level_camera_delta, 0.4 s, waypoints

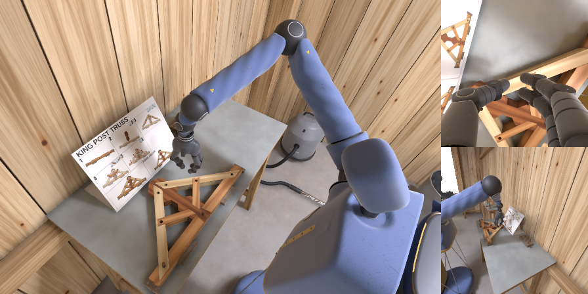R -54 915 693, 2 100 0, 98 -2 -20, 16, tips 0 -20 177, 15 19 178, -15 18 178. Base. Camera 1024, 7 74 66, 100 -10 0

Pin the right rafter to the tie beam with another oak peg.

R493499646501500501501t500500500i500500500m500499500 B500500500
